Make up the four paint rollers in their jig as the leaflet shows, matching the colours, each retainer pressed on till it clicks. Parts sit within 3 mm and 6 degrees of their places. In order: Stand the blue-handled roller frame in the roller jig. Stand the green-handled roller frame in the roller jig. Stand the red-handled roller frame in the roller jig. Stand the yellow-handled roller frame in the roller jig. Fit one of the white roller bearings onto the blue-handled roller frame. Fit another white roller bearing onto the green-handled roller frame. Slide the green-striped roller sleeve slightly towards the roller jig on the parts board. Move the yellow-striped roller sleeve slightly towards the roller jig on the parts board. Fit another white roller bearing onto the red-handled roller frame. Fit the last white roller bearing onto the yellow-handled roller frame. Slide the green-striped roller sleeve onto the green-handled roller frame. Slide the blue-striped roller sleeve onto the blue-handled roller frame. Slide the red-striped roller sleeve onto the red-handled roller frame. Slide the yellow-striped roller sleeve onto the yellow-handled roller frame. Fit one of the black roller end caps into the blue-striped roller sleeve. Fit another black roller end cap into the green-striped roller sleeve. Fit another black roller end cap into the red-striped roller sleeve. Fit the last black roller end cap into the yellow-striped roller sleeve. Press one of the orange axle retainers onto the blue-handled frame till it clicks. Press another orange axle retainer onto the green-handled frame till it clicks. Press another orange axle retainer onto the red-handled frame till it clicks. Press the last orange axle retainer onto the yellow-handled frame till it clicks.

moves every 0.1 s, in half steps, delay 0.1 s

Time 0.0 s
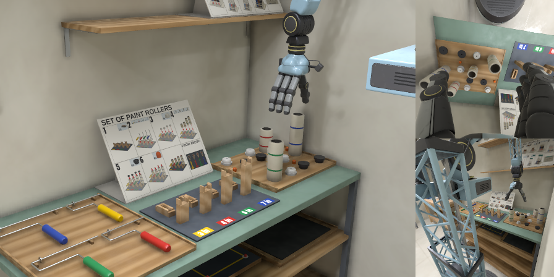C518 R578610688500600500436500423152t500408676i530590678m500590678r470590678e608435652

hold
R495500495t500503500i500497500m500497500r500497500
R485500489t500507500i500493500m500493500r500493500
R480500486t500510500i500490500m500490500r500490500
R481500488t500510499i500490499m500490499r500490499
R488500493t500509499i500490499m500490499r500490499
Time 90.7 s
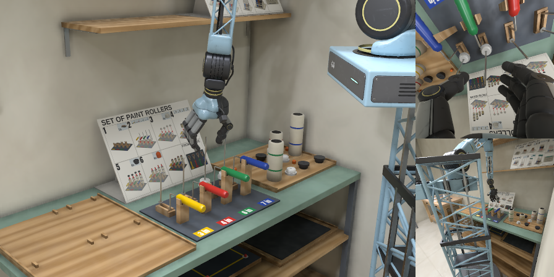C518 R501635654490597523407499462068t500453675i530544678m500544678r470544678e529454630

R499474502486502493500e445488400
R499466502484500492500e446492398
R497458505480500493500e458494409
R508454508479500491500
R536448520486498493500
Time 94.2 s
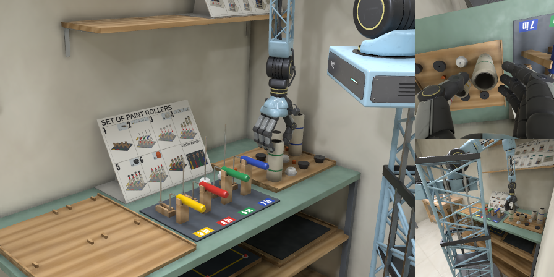C518 R564647685500600500416500445068t500453675i530544678m500544678r470544678e565464665

Rt500502500i500498500m500499500r500498500
Rt500505500i500495500m500495500r500495500
Rt500508500i500491500m500492500r500492500
Rt500506500i500495500m500495500r500495500
Rt500505500i500495500m500495500r500495500
Rt500504500i500496500m500495500r500495500
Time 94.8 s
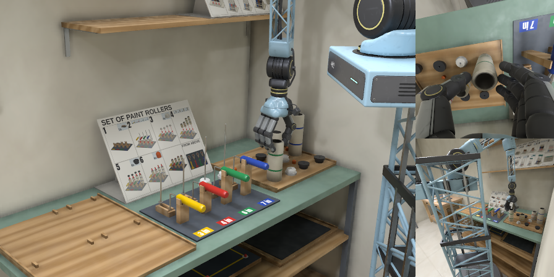C518 R564647684500600500416500445055t500460676i530538678m500538678r470538678e565464665

Rt500501500i500499500m500500501r500499500
Rt500505499i500498499m500498499r500498499
Rt500510498i500496499m500495499r500497499
Rt500513497i500494499m500493498r500495499
hold
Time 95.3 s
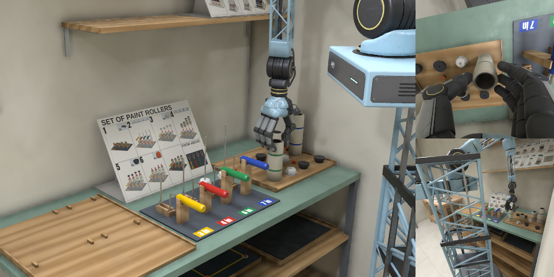C518 R564647684500600500416500445051t500463675i530534677m500537678r470534677e565464665

Rt500510498i500495499m500489498r500495499
Rt500507499i500497500r500497500
Rt500505499i500499500m500490499
Rt500504500i500501501m500491499r500501501
R500496498t500502500i500503500m500492499r500502500
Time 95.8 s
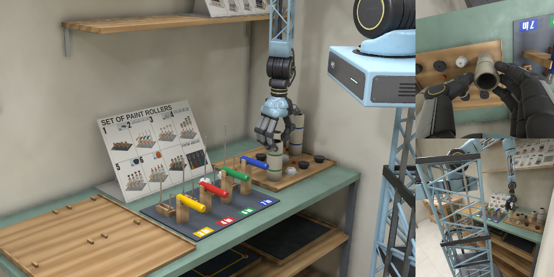C518 R564647685500600500416500445050t500466675i530528677m500539678r470529677e565464665

R495482497t500501500m500493499r500503500
R490470494t500501500i500503500
R485486487t500501500i500502501m500494500r500502501
R481514482t500502500i500501501m500493499
R487524489t500504499i500499500m500492499r500499500
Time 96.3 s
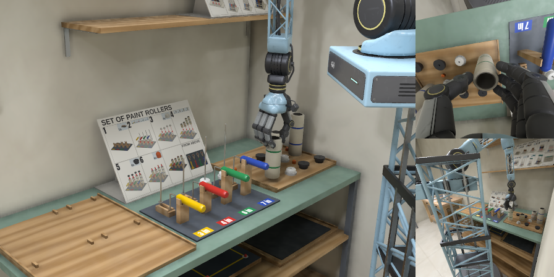C518 R562645682500600500416500445051t500463676i530532678m500538679r470532678e563461663

R493516498i500499500m500493499r500499500
R500506500m500494499
hold
Rt500503500
Rm500495499
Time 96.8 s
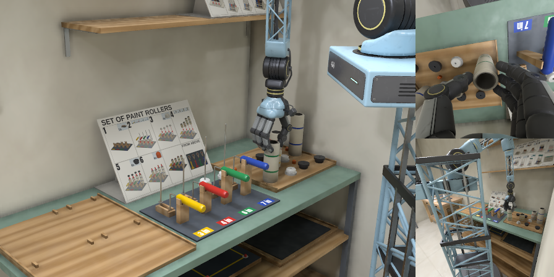C518 R561647682500600500416500445051t500464676i530531678m500537678r470531678e563463664

Rt500502500m500496500
Rt500501500m500499500
Rt500500499m500501500
Ri500501500r500501500
Rt500499500i500502500m500501500r500502500
Rt500499500m500501500
Rt500496500i500504500m500503500r500504500
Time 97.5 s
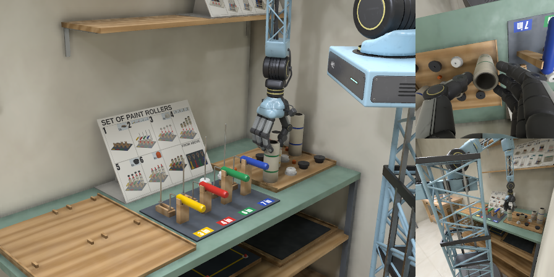C518 R561647682500600500416500445054t500462676i530532678m500539679r470532678e563463664

Rt500493500i500509500m500506500r500509500
Rt500491500i500511500m500507499r500511500
R500500500t500494500
Rm500501500
hold
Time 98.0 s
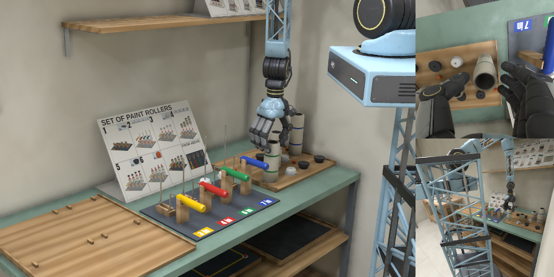C518 R561647682500600500416500445068t500454676i530543678m500546678r470543678e563463664

R500498500
R500482500m500499500
R501466504
R506458523500496500500e478470470
R509462547500490500500
R510476576500486500500
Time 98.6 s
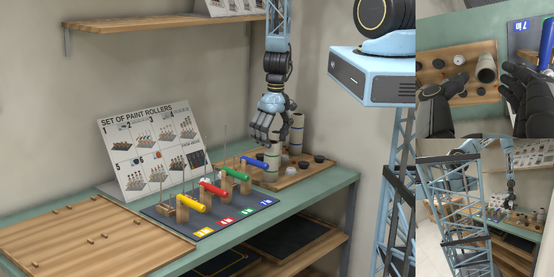C518 R561641684500600500417500444068t500454676i530544678m500545678r470544678e561459660

R516492593498484500500
R519500596498484500500
R519500594500484500500e496530515
R515500581502486500500e495528514
R509498564502490500500e501522514
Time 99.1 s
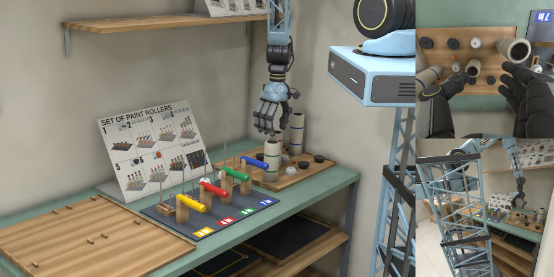C518 R566638707499600499426499433068t500454676i530544678m500545678r470544678e559463662

R508498543502494500500
R507498529502496500500
R503500514
hold
hold
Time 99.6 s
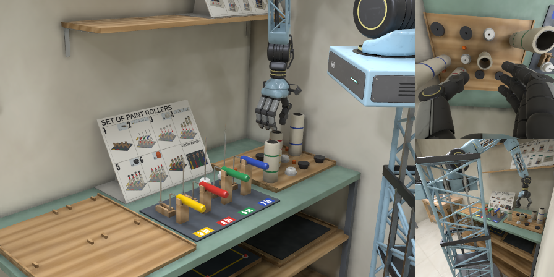C518 R567638718500600500430500428068t500454676i530544678m500545678r470544678e560467664

R500500498500500500500
hold
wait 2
R500512500
R500530500
R502548500
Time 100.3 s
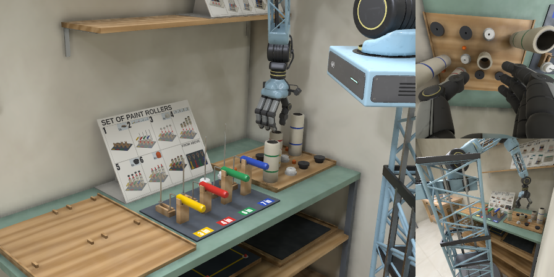C518 R567640718500600500430500428068t500454676i530544678m500545678r470544678e560469665

R502558500
R501558498
R500548500
R500532500
R501520498
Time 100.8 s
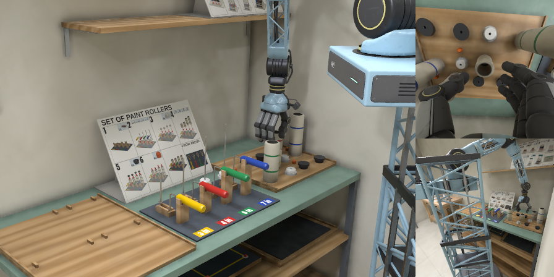C518 R567653718500600499430500428068t500454676i530544678m500545678r470544678e561479670

R500510500
hold
hold
R500498498
hold
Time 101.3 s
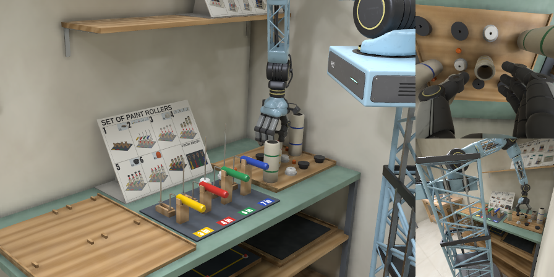C518 R568656718500600500430500428068t500454676i530544678m500545678r470544678e562481672

hold
hold
R500514500
R500528500
R500540500
R502540500
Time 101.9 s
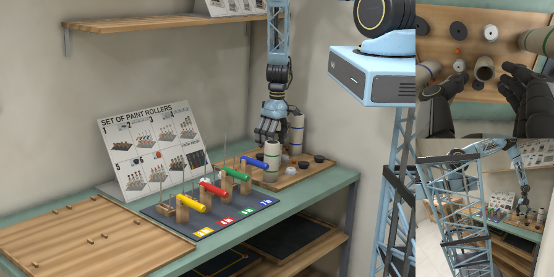C518 R567660718500600500430500428068t500454676i530544678m500545678r470544678e562485673

R502532500
R500520500
R500510498
hold
hold
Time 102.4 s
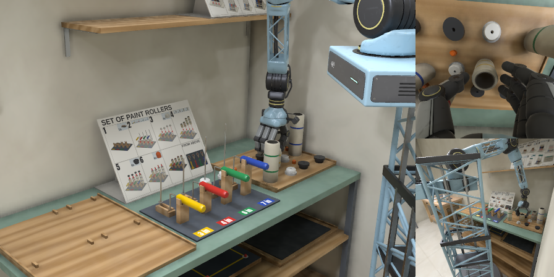C518 R567666718500600500430500428068t500454676i530544678m500545678r470544678e563490675

R500498500
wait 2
Rt500503500i500497500m500496500r500497500
Rt500507500i500493500m500493500r500493500
Rt500510500i500490500m500490500r500490500
Rt500502500i500499500m500499500r500499500
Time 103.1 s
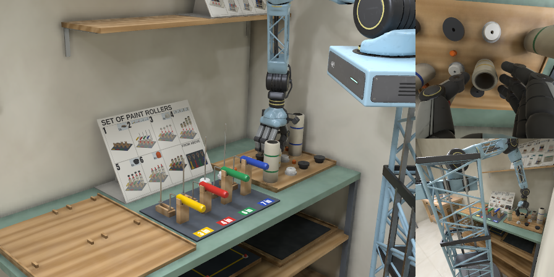C518 R568666718500600500430500428063t500456676i530542678m500542678r470542678e563490675

Rt500507499i500497500m500497499r500497500
Rt500499500m500499500r500498500
Rt500502500i500499500r500499500
Rt500506499i500498499m500496499r500498499
Rt500512498i500495499m500494499r500496499
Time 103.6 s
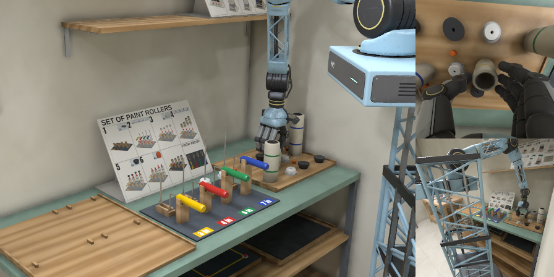C518 R567666718500600500430500428054t500461676i530536678m500538678r470536678e563490675

Rt500513497i500495499m500493498r500495499
Rt500512497i500494499m500490498r500494499
Rt500510498m500487498r500495500
Rt500508499i500497500r500497500
Rt500506500i500499501m500489499
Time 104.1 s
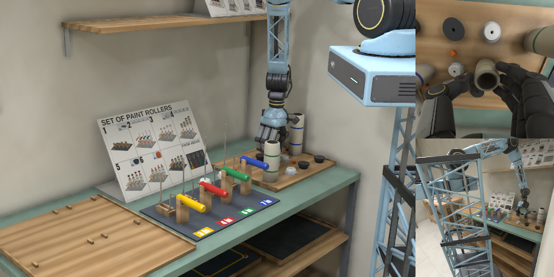C518 R568666718500600500430500428050t500466675i530530676m500540678r470529677e563489675

Rt500504500i500501501m500490499r500501501
R498492499t500502500i500503501m500492499r500503501
R494478499t500501499m500493499
R477472499i500503500r500503500
R452480497t500501499m500494499
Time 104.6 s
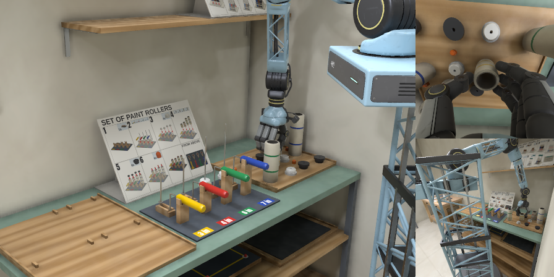C518 R567664718500600500430500428051t500464676i530531678m500539679r470531678e562488674

R446498497t500502500m500494499
R460518497t500505499i500499500m500492499
R483526498t500507499i500498500m500491499r500498500e481524496
R496520501t500508499
R500510500
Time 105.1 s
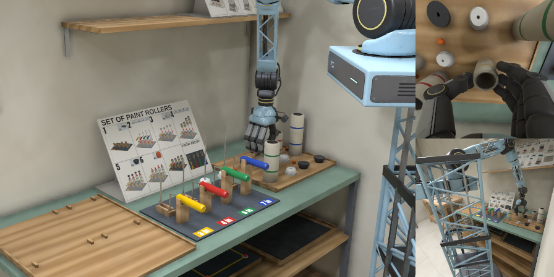C518 R557665717500600500430500428051t500464676i530532677m500538679r470532678e554491671

Rt500506499m500492499
Rt500504499m500493499
R500502498t500503499i500501500r500501500
Rt500502499i500502500m500494499r500502500
Rt500502500i500501500m500497500r500501500
Rt500501500i500499500m500501500r500499500
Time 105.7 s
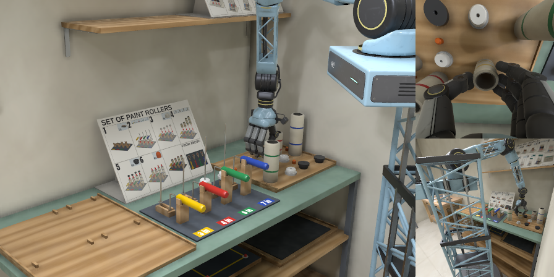C518 R557666717500600500430500428051t500463676i530532677m500538679r470532678e554491671

Rt500501500i500499500r500499500
Rt500501500i500501500m500502500r500501500
Rt500499500
Ri500502500m500502500r500502500
Rt500495500i500505500m500505500r500505500
Rt500493500i500509500m500506500r500509500
